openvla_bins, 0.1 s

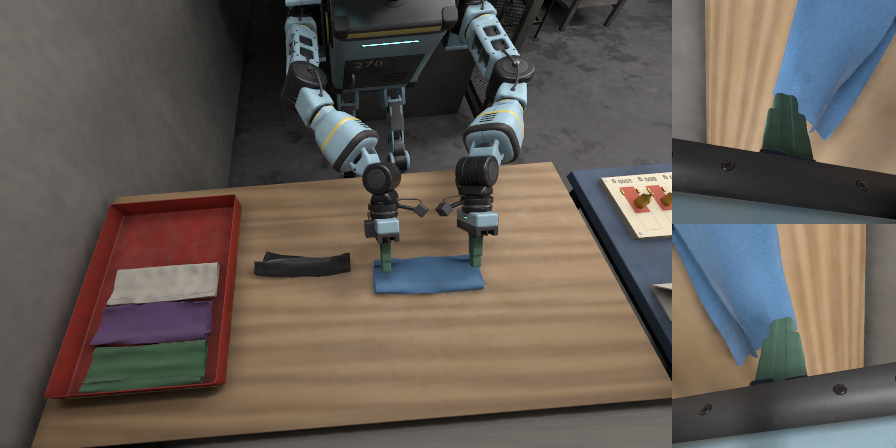R 118 101 750, 8 98 20, 1 20 -98, 0. L 327 88 748, 7 98 19, -2 -19 98, 0. Base. Camera 1597, -4 -51 -86

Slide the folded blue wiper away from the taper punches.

128 128 128 128 128 128 1 128 128 128 128 128 128 0 128 128 128
